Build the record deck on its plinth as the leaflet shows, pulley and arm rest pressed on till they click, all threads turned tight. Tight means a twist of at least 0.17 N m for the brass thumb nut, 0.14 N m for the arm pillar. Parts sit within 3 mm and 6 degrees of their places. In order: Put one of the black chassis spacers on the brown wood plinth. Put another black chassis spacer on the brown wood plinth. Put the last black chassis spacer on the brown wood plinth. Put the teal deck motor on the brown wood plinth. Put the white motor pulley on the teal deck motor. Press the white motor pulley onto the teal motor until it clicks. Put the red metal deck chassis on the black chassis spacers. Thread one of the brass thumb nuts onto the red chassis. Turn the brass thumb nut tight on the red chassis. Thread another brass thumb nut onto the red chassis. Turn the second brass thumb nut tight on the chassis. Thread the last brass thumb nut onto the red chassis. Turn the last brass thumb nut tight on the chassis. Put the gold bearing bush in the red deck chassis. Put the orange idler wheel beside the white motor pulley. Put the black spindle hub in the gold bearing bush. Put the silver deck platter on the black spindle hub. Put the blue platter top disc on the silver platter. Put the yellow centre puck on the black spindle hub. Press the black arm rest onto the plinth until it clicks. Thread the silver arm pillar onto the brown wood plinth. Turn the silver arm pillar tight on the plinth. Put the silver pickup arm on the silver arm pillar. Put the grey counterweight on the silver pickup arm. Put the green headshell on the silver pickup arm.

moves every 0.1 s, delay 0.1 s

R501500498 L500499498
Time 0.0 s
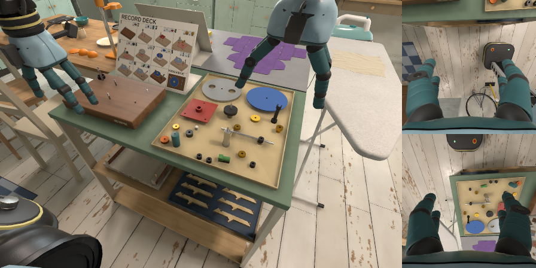C546 R530547324500600500410500544112t519434631i519566631m481566631r481434631e563508256 L420564339500600500590500456112t519566631i519434631m481434631r481566631e385526273

R501502498 L500502498
R501509498e499510501 L501509498e500510501
R500518498e499519501 L501518499e500519501
R500526498e499526501 L501525499e500525501
R500527499e500527501 L500527499e500526500
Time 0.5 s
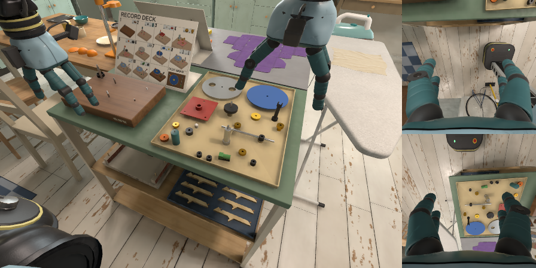C546 R530548324500600500410500544112t519434631i519566631m481566631r481434631e563507257 L420565339500600500590500456112t519566631i519434631m481434631r481566631e385525273

R501524499e499526501 L500524498e500525500
R501516498e497521501 L500515498e500521501
hold
hold
hold
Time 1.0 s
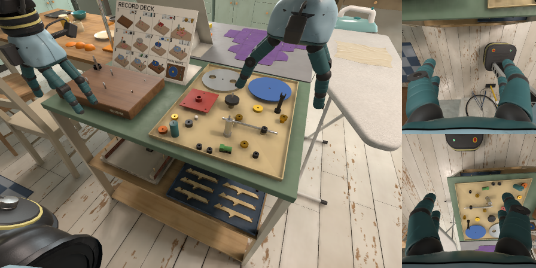C546 R530547324500600500410500544112t519434631i519566631m481566631r481434631e563508256 L419564339500600500590500456112t519566631i519434631m481434631r481566631e385526273

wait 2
R501500499
R502501502502500500500
R506503509506501499500
R511506518511502497500
R516508528516502496500e510505502
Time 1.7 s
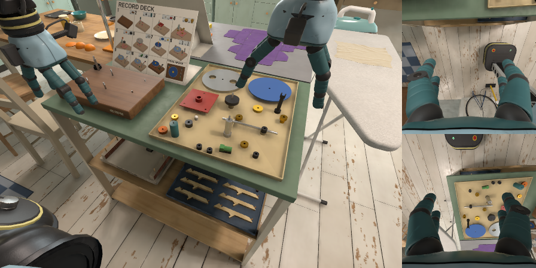C546 R531548326500600502410499544112t519434631i519566631m481566631r481434631e563508257 L419564339500600500590500456112t519566631i519434631m481434631r481566631e385526273

R519508537522501495500e514507502
R522506546527499495500e518508501
R524501552532497494500e521509500
R522495556537494494500e524510499
R517487557542490494500e527512498
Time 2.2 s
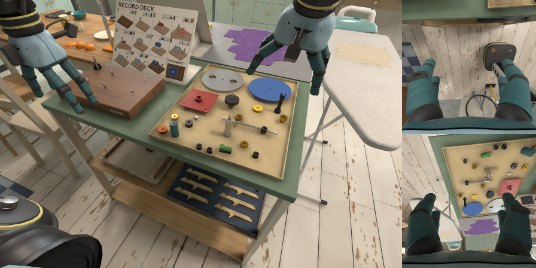C546 R539551345507593535410491543112t519434631i519566631m481566631r481434631e570511257 L419564339500600500590500456112t519566631i519434631m481434631r481566631e385526273

R508478555545484494500e529513497
R495469547547477494500e531515496
R480463533547470494500e532517494
R466458515547463494500e533519492
R460454495546457491500e534519489
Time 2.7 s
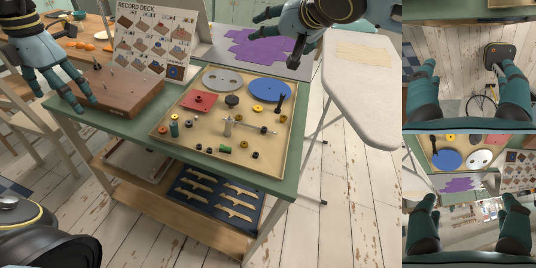C546 R542542369499556583403480513112t519434631i519566631m481566631r481434631e582517256 L419564339500600500590500456112t519566631i519434631m481434631r481566631e385526273

R465451476546455486500e533517486
R480452462544456478500
R496465452540458469500e530510477
R511486446533461461500e528507475
R525513443525464454500e526506473
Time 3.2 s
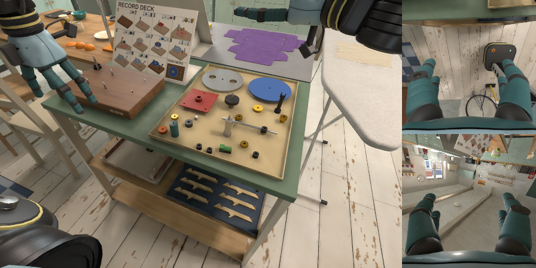C546 R527518361441499581421524443112t519434631i519566631m481566631r481434631e596522249 L419564339500600500590500456112t519566631i519434631m481434631r481566631e385526273

R540540444515469449500e523506473
R556560446505474447500e521507473
R573571448495479446500e518506474
R589573449487485447500e515505475
R601568448482491449500e512504477
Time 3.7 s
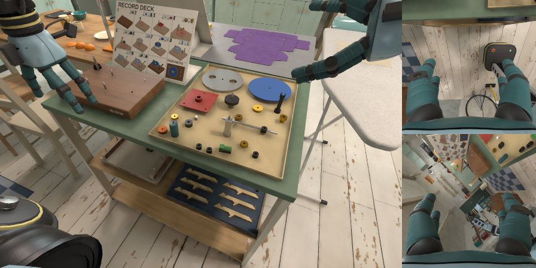C546 R545536336422539549493573432112t519434631i519566631m481566631r481434631e608525235 L419564339500600500590500456112t519566631i519434631m481434631r481566631e385526273

R606558447478497453500e510504478
R604546445476502458500e509504481
R597534444475505463500e507504483
R587524446476507468500e506505486
R573515450479508473500e504503489
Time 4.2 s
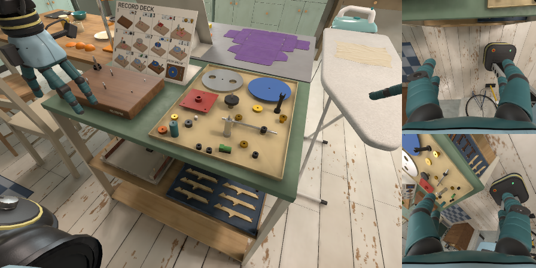C546 R592563313466591525537537415112t519434631i519566631m481566631r481434631e613528224 L419564339500600500590500456112t519566631i519434631m481434631r481566631e384527273

R558508457482508479500e503502491
R543503465486506484500e502501494
R529501476490505489500
R515500486494503493500 L500500499
hold
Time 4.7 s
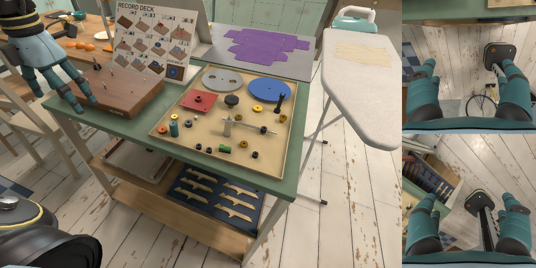C546 R618567295497600503533504406112t519434631i519566631m481566631r481434631e615530219 L419564339500600500590500456112t519566631i519434631m481434631r481566631e384527273

hold
R500500499
hold
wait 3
R499499498
hold
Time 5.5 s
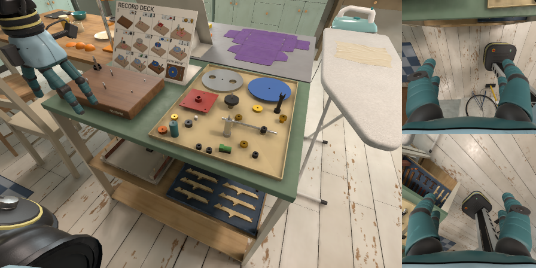C546 R620567294500600500532500405112t519434631i519566631m481566631r481434631e615530219 L419564339500600500590500456112t519566631i519434631m481434631r481566631e384527273

hold
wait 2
L500501499500500499500
L501505500499499497500e498507503
L503510501498499493500e495517506
L507516503497498489500e493528511
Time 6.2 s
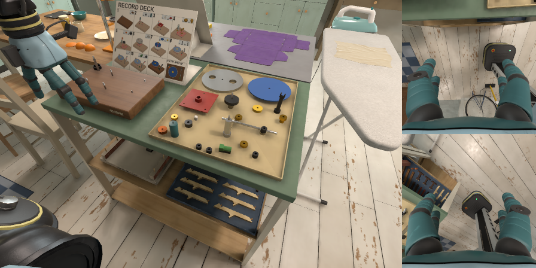C546 R620567294500600500532500405112t519434631i519566631m481566631r481434631e615530219 L419565339502600500590498457112t519566631i519434631m481434631r481566631e384527273

L513522506495499487500e494534517
L522525509494501485500e498538525
L534526512493504485500e503543533
L547524513493507486500e510540540
R501500498 L559519513493509489500
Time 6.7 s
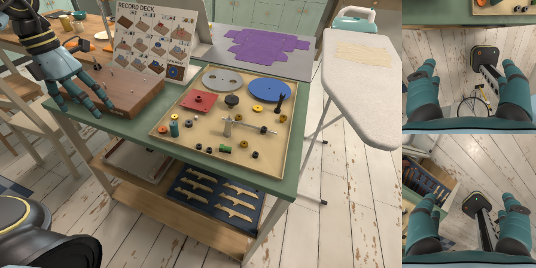C546 R620567294500600500532500405112t519434631i519566631m481566631r481434631e615530219 L427574343522597492587476458112t519566631i519434631m481434631r481566631e382543282

R501500498e500501500 L566511513493508493500e528524551
Re500500501 L567505514493500499500e536511551
L563498517493487507500e541496547
L555493520494474514500e542483541
L546488522497466518500e542473534
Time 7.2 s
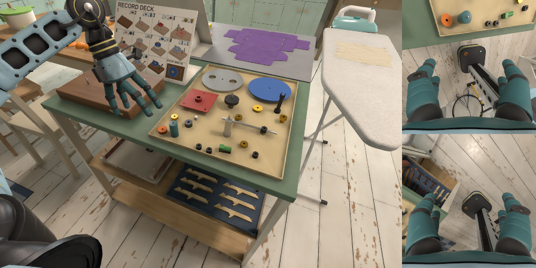C546 R620567293500600500532500405112t519434631i519566631m481566631r481434631e615530218 L456580350529593479584465459112t519566631i519434631m481434631r481566631e395552304

L536484523501463520500e539467525
L525480522506463519500e535463517
L516477520509466517500e529463509
L509477517510471514500e524467504
L504480513509477510500e518474501
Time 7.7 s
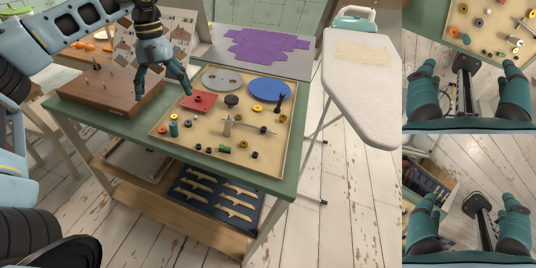C546 R620567293500600500532500405112t519434631i519566631m481566631r481434631e615530218 L471573361509599490599492510112t519566631i519434631m481434631r481566631e411537315

L501485509507484506500e512482500
L499492505504491503500
hold
hold
hold
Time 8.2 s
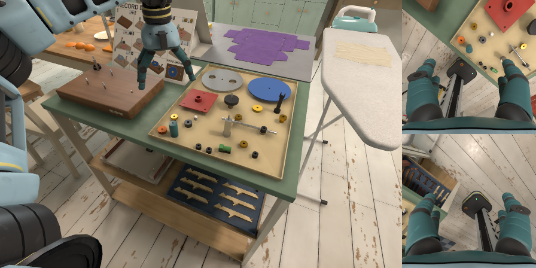C546 R620567293500600500532500405112t519434631i519566631m481566631r481434631e615530218 L472567365500600500595500532112t519566631i519434631m481434631r481566631e416530315

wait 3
L499499498
hold
hold
L499499498
hold
hold
R491503505500498499500t500507500i500493500m500493500r500507500 L493504500
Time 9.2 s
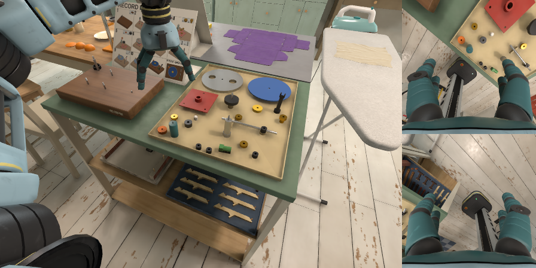C546 R620567293500600500532500405112t519434631i519566631m481566631r481434631e615530218 L472567365500600500595500532112t519566631i519434631m481434631r481566631e416530315

R480508512500497498500t500512500i500488500m500488500r500512500 L486509501
R465516522501494496500t500512500i500488500m500488500r500512500 L482512501
R454523529502491495500t500511500i500489500m500489500r500511500 L481511500
R446528534504488493500t500511500i500489500m500489500r500511500 L477503497
R442531536505485492500t500511500i500489500m500489500r500511500 L473496494500499501500
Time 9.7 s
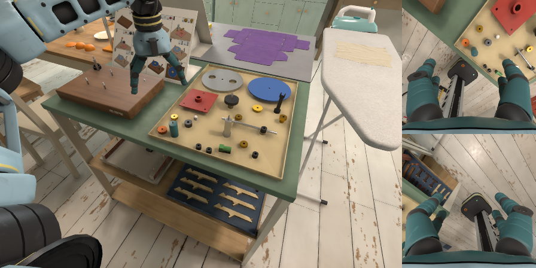C546 R607574302506600501540499408086t519449631i519552631m481552631r481448631e614529224 L465571365500600500595500532112t519566631i519434631m481434631r481566631e412533314

R440530536506482491500t500511500i500489500m500489500r500511500e484498537 L475494492
R439529536508480490500t500511500i500489500m500489500r500511500e480497538 L481497492
R439529536511476488500t500511500i500489500m500489500r500511500 L490499494
R440530536512474488500t500512500i500489500m500489500r500511500
R440530536513474489500t500512500i500488500m500488500r500512500
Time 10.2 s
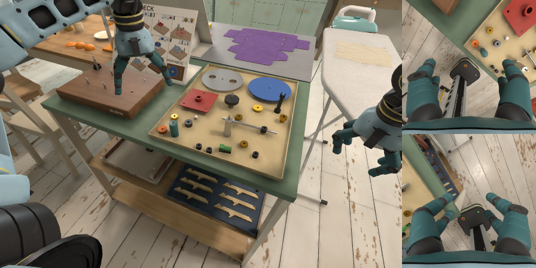C546 R580587319520597516566499425053t519467631i519536632m481536632r481464632e606528240 L457570363500600500594500533112t519566631i519434631m481434631r481566631e406535310

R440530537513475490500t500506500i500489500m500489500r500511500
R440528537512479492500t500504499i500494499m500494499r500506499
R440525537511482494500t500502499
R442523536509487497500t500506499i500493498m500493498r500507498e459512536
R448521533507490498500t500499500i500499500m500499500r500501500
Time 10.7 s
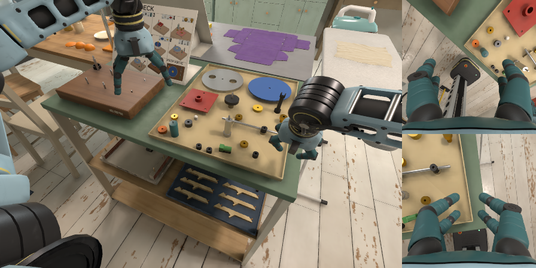C546 R553600336523589539587499451032t519477631i519525631m481525631r481475631e592532258 L457570363499600500594501533112t519566631i519434631m481434631r481566631e405535310

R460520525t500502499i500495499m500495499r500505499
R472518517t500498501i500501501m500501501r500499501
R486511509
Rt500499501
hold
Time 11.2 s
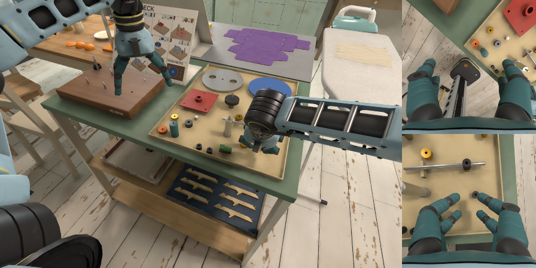C546 R538608345522587544590499456029t519477631i519522631m481522631r481477631e577538268 L457570363499600500594501533112t519566631i519434631m481434631r481566631e406535310

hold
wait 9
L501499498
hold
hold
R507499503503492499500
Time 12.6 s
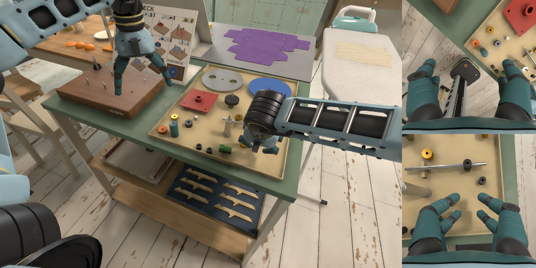C546 R538608346522587544590500456030t519477631i519523631m481523631r481477631e577538268 L457570363499600500594501533112t519566631i519434631m481434631r481566631e406535310

R514498508506483498500
R517498509509472497500
R516498509512466498500
R521496515511469499500
R527494522509476500500
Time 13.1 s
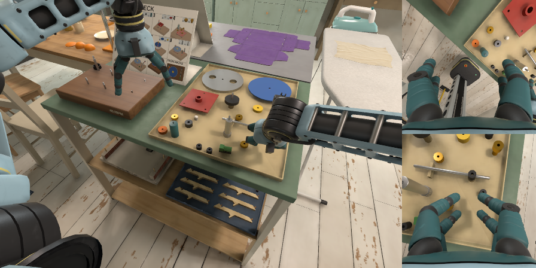C546 R543608350509581557599500485030t519477631i519523631m481523631r481477631e586538264 L457570363499600500594501533112t519566631i519434631m481434631r481566631e406535310

R528498524505486500500 L500499499
R523502520
R514504512501498500500
hold
hold
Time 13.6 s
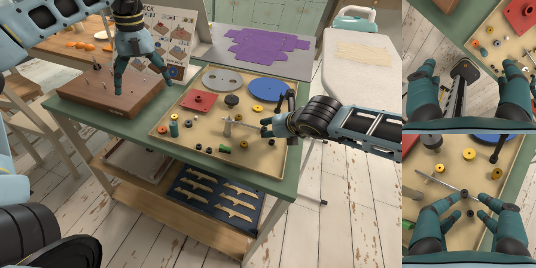C546 R552608359495577564600500507030t519477631i519523631m481523631r481477631e592543260 L457570363499600500594501533112t519566631i519434631m481434631r481566631e405535310

hold
hold
R501508498
R500516498
R500520498
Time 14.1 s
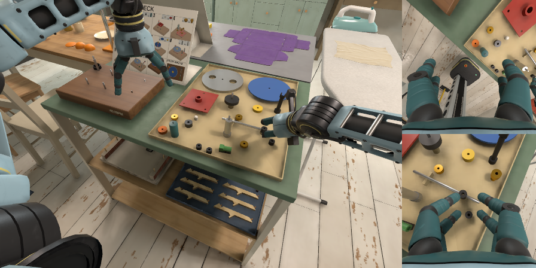C546 R553609359495577564600500507030t519477631i519523631m481523631r481477631e592543261 L457570363499600500594501533112t519566631i519434631m481434631r481566631e406535310

R500517498
R500510498
R500504498
hold
hold
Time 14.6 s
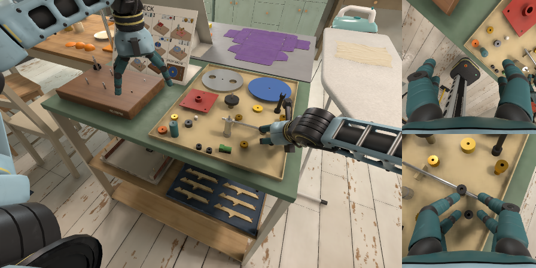C546 R552615359495577564600500507030t519477631i519523631m481523631r481477631e592547262 L457570363499600500594501533112t519566631i519434631m481434631r481566631e405535310

Rt500506500i500495500m500495500r500505500
hold
Rt500506500i500494500m500494500r500505500
Rt500502499i500497499m500497499r500503499
Rt500505498i500492497m500492497r500508497
Rt500502499i500497499m500497499r500503499
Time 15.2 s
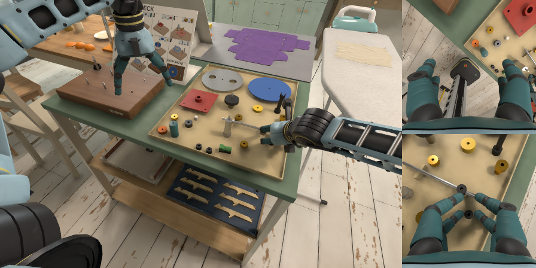C546 R552615359495577564600500507018t519483631i519518631m481518631r481482631e592547262 L457570363499600500594501533112t519566631i519434631m481434631r481566631e405535310

Rt500505499i500494498m500494498r500506498
Ri500495498m500494498r500506498
Ri500495499
Rt500496501i500504502m500501501r500499501
hold
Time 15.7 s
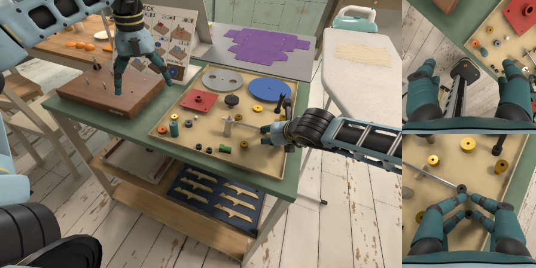C546 R552615359495577564600500507005t519489629i519510628m481514630r481485630e592547262 L457570363499600500594501533112t519566631i519434631m481434631r481566631e405535310

Rm500501501
Rm500501501r500500501
Rm500500501
Rm500499500r500501500
hold
Rm500498499
Rt500502500i500495499m500493498r500506498
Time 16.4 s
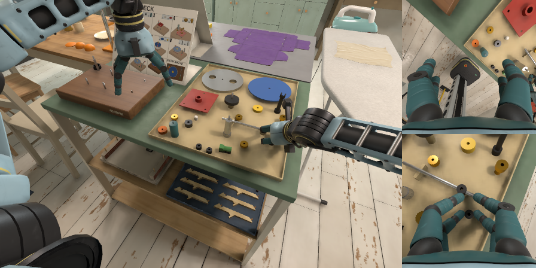C546 R552615359495577564600500507014t519485631i519515631m481516631r481484631e592547262 L457570363499600500594501533112t519566631i519434631m481434631r481566631e405535310

Rt500504499i500492498m500491497r500509497
Rm500491497r500509497
R500498498t500503499i500495498r500509497
R500489498t500498501i500505502m500499500r500501500
R501478498i500506502e500487498
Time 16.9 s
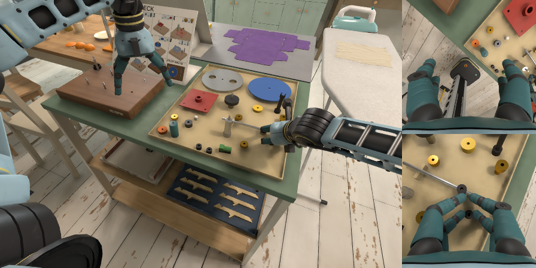C546 R552615359495577564600500507003t519489630i519508629m481514631r481485631e592547262 L457570363499600500594501533112t519566631i519434631m481434631r481566631e405535310

R501471499t500498501m500499500
R501470499r500502500
R500479499
Rr500503499
hold
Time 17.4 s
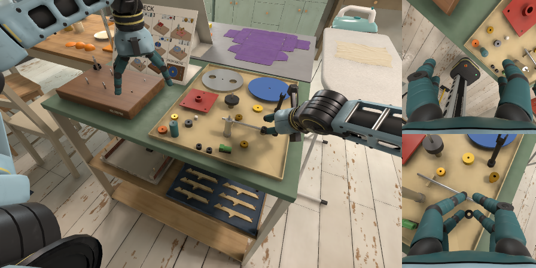C546 R552604359495577564600500507011t519486631i519513631m481515632r481484632e592540260 L457569363499600500594501533112t519566631i519434631m481434631r481566631e406535310

Rm500498499r500504499
Rm500497499
R499499497
R494497491
R487495482500498500500m500496499r500504499
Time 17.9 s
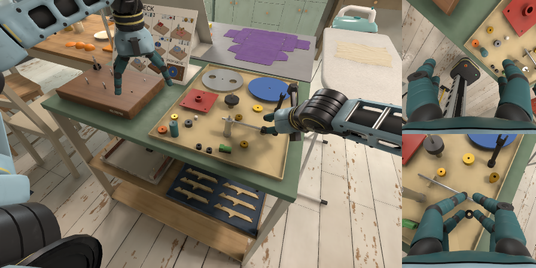C546 R552604359495577564600500507011t519486631i519514631m481515632r481485632e592540260 L457570363499600500594501533112t519566631i519434631m481434631r481566631e406535310

R476492470500495500500
R466491459500492500500
R458489451500489500500m500495498r500504498
R454489448500487500500e505485490
R452486447500489500500e501482492
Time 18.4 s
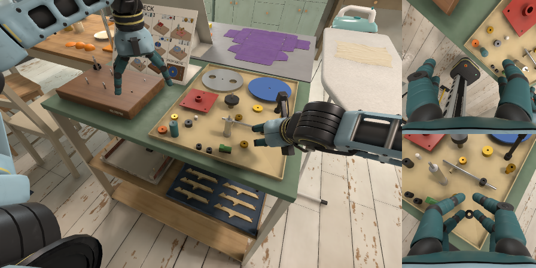C546 R539600343489576564598500518011t519486631i519514631m481515631r481486631e596536256 L457570363499600500594501533112t519566631i519434631m481434631r481566631e406535310

R453485447499492500500
R456485450499494501500r500505498
R461487455
R470493465m500495498
R479499474
